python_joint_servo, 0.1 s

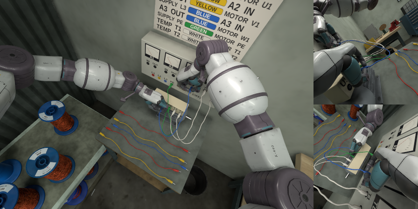R joints 107 26 -81 73 87 -82 -45, 840 -78 289, 14 -42 -90, 6 91 -42, 0, tips 24 44 132, 27 70 135, 9 55 79. L joints 104 38 -115 81 8 37 61, 756 18 131, 11 -57 -81, -4 82 -58, 0, tips 24 -44 133, 27 -70 134, 9 -55 79. Torso joints 503. Base. Camera 336 -116 879, 49 20 -85, 49 -87 8
right.servo_j([1.863, 0.445, -1.415, 1.271, 1.524, -1.426, -0.777])
right.gripper.move(0.000)
right.move_thumb(0.024, 0.044, 0.132)
right.move_index(0.027, 0.070, 0.135)
right.move_middle(0.009, 0.055, 0.079)
left.servo_j([1.817, 0.669, -2.002, 1.415, 0.142, 0.654, 1.073])
left.gripper.move(0.000)
left.move_thumb(0.024, -0.044, 0.133)
left.move_index(0.027, -0.070, 0.134)
left.move_middle(0.009, -0.055, 0.079)
torso.move(0.503)
base.move(0.000, 0.000, 0.000)

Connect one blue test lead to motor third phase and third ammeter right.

right.servo_j([1.862, 0.440, -1.414, 1.258, 1.522, -1.426, -0.785])
right.move_thumb(0.025, 0.049, 0.131)
right.move_index(0.028, 0.065, 0.133)
left.servo_j([1.815, 0.662, -2.000, 1.399, 0.138, 0.670, 1.069])
left.move_thumb(0.025, -0.048, 0.131)
left.move_index(0.028, -0.067, 0.133)
